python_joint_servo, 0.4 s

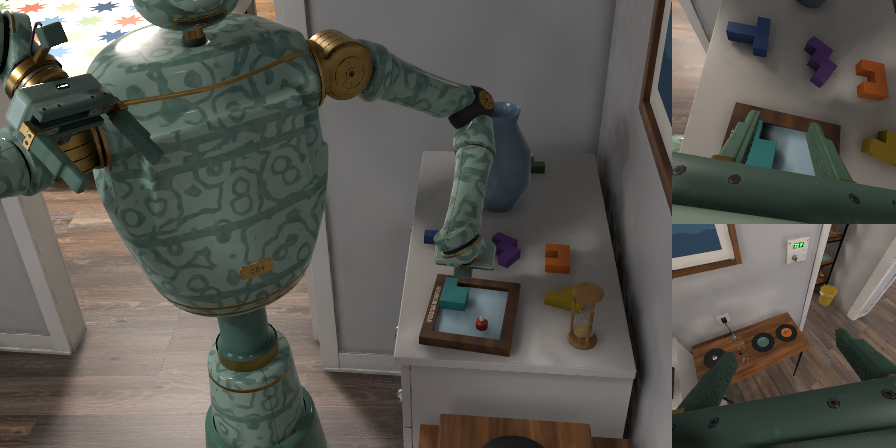R joints 103 63 -45 129 -125 108 -6, 379 -222 665, 77 34 -54, 52 -82 24, 110. L joints 2 63 -45 113 100 -141 55, 146 445 93, -49 47 -73, 69 72 0, 53. Torso joints 605. Base. Camera 1218 -349 1118, -75 35 -57, 47 88 -7
right.servo_j([1.797, 1.097, -0.787, 2.247, -2.179, 1.878, -0.098])
right.gripper.move(0.110)
left.servo_j([0.038, 1.105, -0.792, 1.967, 1.744, -2.466, 0.966])
left.gripper.move(0.053)
torso.move(0.605)
base.move(0.000, 0.000, 0.000)

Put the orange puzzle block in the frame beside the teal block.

right.servo_j([1.796, 1.097, -0.787, 2.247, -2.179, 1.877, -0.098])
left.servo_j([-0.090, 1.250, -0.596, 1.794, 1.566, -2.116, 0.492])
left.gripper.move(0.045)
base.move(0.000, 0.000, -0.001)
